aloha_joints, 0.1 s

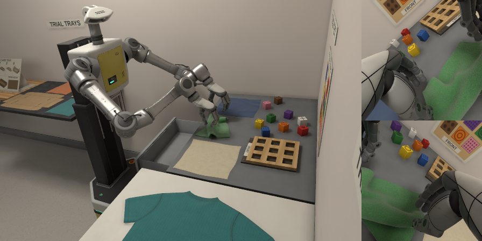R joints 50 24 -50 98 22 -87 59, 704 -48 858, 1 0 -100, 100 7 1, 20, tips 16 33 134, 25 69 136, 7 69 136, -11 69 131. L joints 45 32 -45 103 27 -84 52, 701 121 858, 0 0 -100, -99 12 0, 48, tips 13 -18 134, 25 -82 136, 6 -83 135, -11 -83 131. Torso joints 676. Base. Camera 1136 -1184 1528, -41 78 -47, 91 41 -11
[0.792, 0.563, -0.784, 1.801, 0.473, -1.459, 0.904, 0.47, 0.013, -0.018, 0.134, 0.025, -0.082, 0.136, 0.006, -0.083, 0.135, -0.011, -0.083, 0.131, 0.871, 0.426, -0.868, 1.711, 0.392, -1.513, 1.032, 0.19, 0.016, 0.033, 0.134, 0.025, 0.069, 0.136, 0.007, 0.069, 0.136, -0.011, 0.069, 0.131, 0.676, 0.000, 0.000, 0.000]

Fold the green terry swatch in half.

[0.794, 0.562, -0.783, 1.795, 0.473, -1.454, 0.902, 0.46, 0.014, -0.018, 0.134, 0.025, -0.082, 0.136, 0.006, -0.083, 0.135, -0.011, -0.083, 0.131, 0.873, 0.425, -0.868, 1.705, 0.391, -1.507, 1.030, 0.19, 0.015, 0.032, 0.135, 0.025, 0.069, 0.136, 0.007, 0.069, 0.136, -0.011, 0.069, 0.131, 0.676, 0.000, 0.000, 0.000]
